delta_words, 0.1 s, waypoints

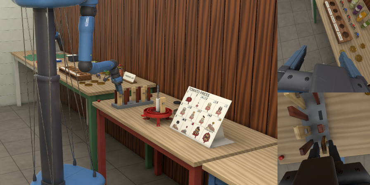R -146 783 3092, 22 97 13, 51 0 -86, 28. L -720 477 3564, -4 74 67, 100 0 6, 94. Base. Camera 1673, 0 25 97, 100 0 0

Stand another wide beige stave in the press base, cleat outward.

R down 2 tipaway 0 close 28 L away 1 tipaway 0 B500500500
